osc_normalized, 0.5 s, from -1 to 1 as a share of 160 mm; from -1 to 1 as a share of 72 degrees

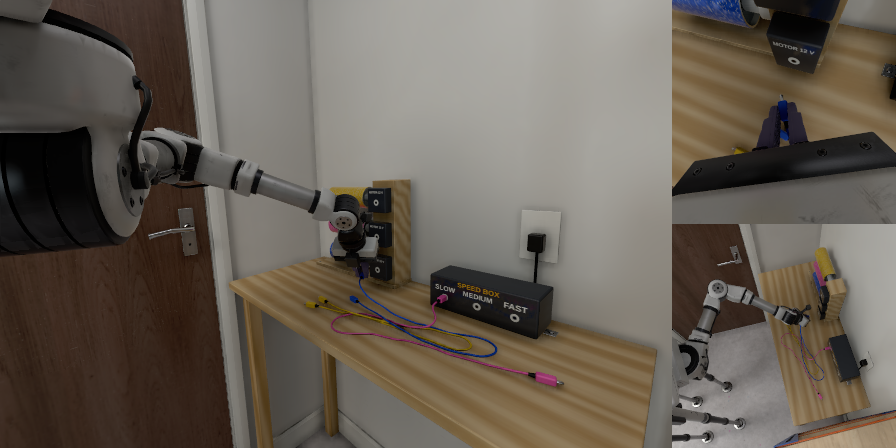R 851 117 74, 54 17 -82, 32 -95 1, 12. Base. Camera 190 -326 345, 77 62 -16, 62 -78 -4

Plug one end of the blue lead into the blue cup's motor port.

[0.088, 0.057, -0.015, -0.002, -0.004, -0.342, 1.00, 0.000, 0.000, 0.000]
